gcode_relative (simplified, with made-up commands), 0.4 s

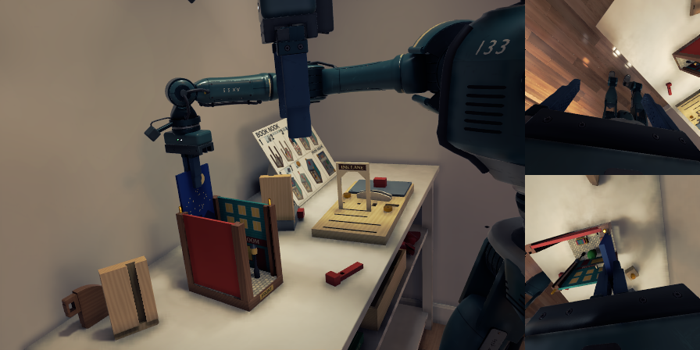R 605 -318 256, 0 1 -100, 80 -61 0, 5. L 403 205 470, 0 0 -100, 0 -100 0, 110. Base. Camera 437 653 540, 1 -96 -28, -99 2 -11

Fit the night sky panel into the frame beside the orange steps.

T1 G91 G1 X-0.3 Y-0.1 Z-64.0 A0.0 B0.0 C0.0 S0.4
